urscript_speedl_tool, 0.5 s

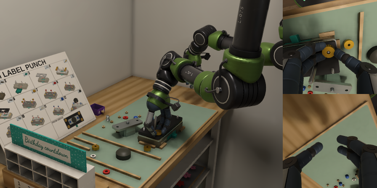R 227 518 1441, 0 100 0, 48 0 -88, 27, tips 0 -23 145, 12 22 146, -12 22 146. L 66 563 1070, 0 100 0, -73 0 -69, 13, tips 0 15 143, 12 -16 145, -12 -14 145. Base. Camera 630, 1 37 93, 100 -2 0

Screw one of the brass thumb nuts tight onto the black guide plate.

speedl(in_tool([0.000, 0.000, 0.000, 0.00, 0.00, 0.00]), a=5) # right
rq_move(199) # right
set_thumb([0.000, 0.000, 0.000]) # right
set_index([0.000, 0.000, 0.000]) # right
set_middle([0.000, 0.000, 0.000]) # right
speedl(in_tool([-0.002, 0.002, -0.001, 0.01, 0.00, 1.04]), a=5) # left
rq_move(255) # left
set_thumb([0.000, 0.000, 0.000]) # left
set_index([0.000, 0.000, 0.000]) # left
set_middle([0.000, 0.000, 0.000]) # left
set_base([0.000, 0.000, 0.000])
